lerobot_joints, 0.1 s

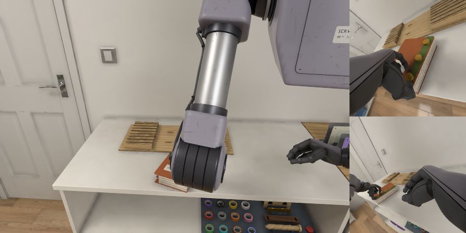R joints -35 -5 117 70 -66 -31, 212 -16 194, -19 83 -53, 92 34 20, 4, tips 15 37 125, 21 57 125, 5 57 125, -12 57 122, -30 58 110. L joints -40 4 96 -41 -36 76, 192 351 57, 0 0 -100, -73 -68 0, 18, tips 16 -24 109, 23 -69 110, 5 -44 74, -11 -40 66, -27 -37 59. Torso joints 753. Base. Camera -503 195 690, 85 24 -46, 26 -97 -2
{"right_j1.pos": -35.4, "right_j2.pos": -4.9, "right_j3.pos": 117.0, "right_j4.pos": 70.5, "right_j5.pos": -65.9, "right_j6.pos": -31.3, "right_grip.pos": 5, "right_thumb_x.pos": 15.1, "right_thumb_y.pos": 37.1, "right_thumb_z.pos": 124.6, "right_index_x.pos": 21.3, "right_index_y.pos": 56.6, "right_index_z.pos": 125.3, "right_middle_x.pos": 5.0, "right_middle_y.pos": 56.5, "right_middle_z.pos": 124.9, "right_ring_x.pos": -11.6, "right_ring_y.pos": 56.9, "right_ring_z.pos": 121.7, "right_little_x.pos": -30.3, "right_little_y.pos": 57.7, "right_little_z.pos": 109.5, "left_j1.pos": -40.1, "left_j2.pos": 3.9, "left_j3.pos": 96.1, "left_j4.pos": -40.8, "left_j5.pos": -36.1, "left_j6.pos": 75.7, "left_grip.pos": 19, "left_thumb_x.pos": 15.9, "left_thumb_y.pos": -23.6, "left_thumb_z.pos": 108.7, "left_index_x.pos": 22.9, "left_index_y.pos": -69.4, "left_index_z.pos": 109.6, "left_middle_x.pos": 5.0, "left_middle_y.pos": -43.5, "left_middle_z.pos": 74.1, "left_ring_x.pos": -11.3, "left_ring_y.pos": -40.3, "left_ring_z.pos": 65.8, "left_little_x.pos": -27.0, "left_little_y.pos": -37.4, "left_little_z.pos": 59.2, "t1.pos": 753.3, "forward.pos": 0.0, "left.pos": 0.0, "turn_left.pos": 0.0}

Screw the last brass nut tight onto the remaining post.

{"right_j1.pos": -35.3, "right_j2.pos": -4.9, "right_j3.pos": 117.0, "right_j4.pos": 70.5, "right_j5.pos": -65.9, "right_j6.pos": -31.3, "right_grip.pos": 5, "right_thumb_x.pos": 15.2, "right_thumb_y.pos": 37.1, "right_thumb_z.pos": 124.7, "right_index_x.pos": 21.2, "right_index_y.pos": 56.7, "right_index_z.pos": 125.0, "right_middle_x.pos": 5.0, "right_middle_y.pos": 55.7, "right_middle_z.pos": 124.9, "right_ring_x.pos": -11.9, "right_ring_y.pos": 57.0, "right_ring_z.pos": 121.7, "right_little_x.pos": -30.6, "right_little_y.pos": 58.1, "right_little_z.pos": 109.5, "left_j1.pos": -34.9, "left_j2.pos": -1.8, "left_j3.pos": 94.4, "left_j4.pos": -46.2, "left_j5.pos": -54.3, "left_j6.pos": 95.1, "left_grip.pos": 19, "left_thumb_x.pos": 16.0, "left_thumb_y.pos": -23.5, "left_thumb_z.pos": 108.7, "left_index_x.pos": 23.1, "left_index_y.pos": -69.3, "left_index_z.pos": 109.5, "left_middle_x.pos": 5.0, "left_middle_y.pos": -43.2, "left_middle_z.pos": 74.5, "left_ring_x.pos": -11.6, "left_ring_y.pos": -40.7, "left_ring_z.pos": 65.4, "left_little_x.pos": -27.3, "left_little_y.pos": -37.4, "left_little_z.pos": 59.3, "t1.pos": 753.3, "forward.pos": 0.0, "left.pos": 0.0, "turn_left.pos": 0.0}
